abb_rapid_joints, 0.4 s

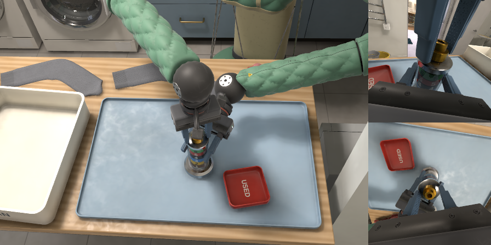R joints 104 6 -97 63 -76 91 14, 921 129 164, 0 0 -100, 66 -75 0, 46. L joints 103 40 -116 109 10 -59 -76, 934 128 97, 96 -8 -26, -9 -100 0, 57. Torso joints 507. Camera 1428 386 1023, -50 -29 -82, -42 90 -6
T_ROB_R: MoveAbsJ [103.6,6.3,-97.0,62.5,-75.7,91.0,14.4], vmax, fine, tool0;
T_ROB_R: g_MoveTo 46.5;
T_ROB_L: MoveAbsJ [103.3,39.6,-115.7,108.9,9.8,-58.6,-76.0], vmax, fine, tool0;
T_ROB_L: g_MoveTo 57.0;
Set_torso [507.1];

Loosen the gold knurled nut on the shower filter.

T_ROB_R: MoveAbsJ [105.3,6.1,-100.1,62.7,-72.9,89.1,65.7], vmax, fine, tool0;
T_ROB_L: MoveAbsJ [103.0,39.6,-115.7,108.9,9.5,-58.6,-75.7], vmax, fine, tool0;
T_ROB_L: g_MoveTo 47.2;
